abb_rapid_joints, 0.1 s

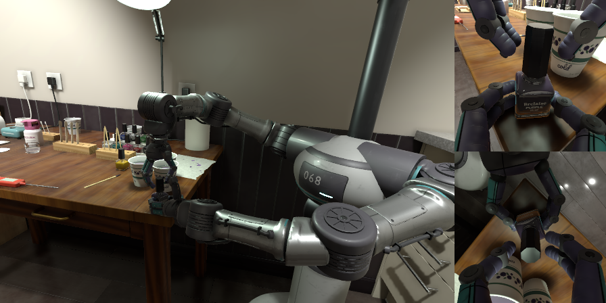R joints 118 41 68 76 110 92 -151, 400 -229 815, 0 -1 -100, 100 4 0, 26, tips 0 -19 96, 8 19 97, -8 18 97. L joints 77 -9 91 51 -35 -23 19, 401 -221 768, 14 -96 -24, -99 -14 0, 25, tips 0 21 95, 8 -16 96, -8 -16 96. Torso joints 105. Camera 557 241 1047, -57 -77 -30, -81 58 7
T_ROB_R: MoveAbsJ [117.6,40.6,68.1,75.6,110.5,92.4,-150.8], vmax, fine, tool0;
T_ROB_R: g_MoveTo 26.1;
T_ROB_R: Set_thumb [0.0,-18.9,96.4];
T_ROB_R: Set_index [7.6,18.7,96.6];
T_ROB_R: Set_middle [-7.6,18.2,96.7];
T_ROB_L: MoveAbsJ [77.0,-8.9,91.5,51.0,-34.8,-22.9,19.0], vmax, fine, tool0;
T_ROB_L: g_MoveTo 25.4;
T_ROB_L: Set_thumb [0.0,20.5,95.0];
T_ROB_L: Set_index [7.6,-16.4,96.1];
T_ROB_L: Set_middle [-7.6,-15.9,96.4];
Set_torso [104.8];

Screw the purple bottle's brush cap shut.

T_ROB_R: MoveAbsJ [117.6,40.6,68.0,75.5,110.5,92.4,-150.6], vmax, fine, tool0;
T_ROB_R: g_MoveTo 24.3;
T_ROB_R: Set_thumb [0.0,-16.9,96.4];
T_ROB_R: Set_index [7.6,17.7,96.6];
T_ROB_R: Set_middle [-7.6,18.0,96.6];
T_ROB_L: MoveAbsJ [76.9,-9.0,91.5,50.7,-34.9,-23.0,18.9], vmax, fine, tool0;
T_ROB_L: g_MoveTo 10.7;
T_ROB_L: Set_thumb [0.0,-15.5,72.9];
T_ROB_L: Set_index [7.6,15.4,76.3];
T_ROB_L: Set_middle [-7.6,16.0,76.4];
